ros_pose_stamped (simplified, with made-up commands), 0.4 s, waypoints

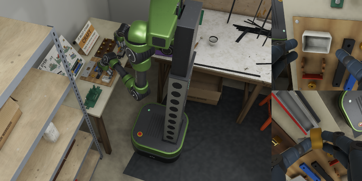R 437 -255 903, 1 0 -100, -87 49 -1, 15, tips 0 -16 145, 12 16 146, -12 16 146. L 458 18 853, 0 -2 -100, 100 -1 0, 64, tips 0 41 145, 12 -40 146, -12 -40 146. Base. Camera -238 1089 2369, 23 -54 -81, -94 -34 -4
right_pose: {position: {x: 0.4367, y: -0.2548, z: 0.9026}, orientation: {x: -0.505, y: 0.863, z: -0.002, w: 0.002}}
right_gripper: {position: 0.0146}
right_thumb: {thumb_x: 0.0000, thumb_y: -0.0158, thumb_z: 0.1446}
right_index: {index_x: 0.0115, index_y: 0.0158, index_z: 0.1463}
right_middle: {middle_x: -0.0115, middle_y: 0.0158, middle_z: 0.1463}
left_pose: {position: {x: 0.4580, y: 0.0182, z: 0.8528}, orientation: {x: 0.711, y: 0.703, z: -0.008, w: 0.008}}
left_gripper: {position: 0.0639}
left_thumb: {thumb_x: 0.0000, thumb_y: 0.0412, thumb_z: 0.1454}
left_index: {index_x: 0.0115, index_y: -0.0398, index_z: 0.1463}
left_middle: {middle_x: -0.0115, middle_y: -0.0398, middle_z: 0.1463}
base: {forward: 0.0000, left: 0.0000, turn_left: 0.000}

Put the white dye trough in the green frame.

right_pose: {position: {x: 0.4368, y: -0.2543, z: 0.9033}, orientation: {x: -0.505, y: 0.863, z: -0.002, w: 0.002}}
right_gripper: {position: 0.0000}
right_thumb: {thumb_x: 0.0000, thumb_y: -0.0012, thumb_z: 0.1384}
right_index: {index_x: 0.0115, index_y: 0.0042, index_z: 0.1419}
right_middle: {middle_x: -0.0115, middle_y: 0.0042, middle_z: 0.1419}
left_pose: {position: {x: 0.4573, y: 0.0189, z: 0.8196}, orientation: {x: 0.711, y: 0.703, z: -0.008, w: 0.008}}
left_gripper: {position: 0.0642}
left_thumb: {thumb_x: 0.0000, thumb_y: 0.0415, thumb_z: 0.1454}
left_index: {index_x: 0.0115, index_y: -0.0395, index_z: 0.1464}
left_middle: {middle_x: -0.0115, middle_y: -0.0395, middle_z: 0.1464}
base: {forward: -0.0008, left: -0.0001, turn_left: 0.000}
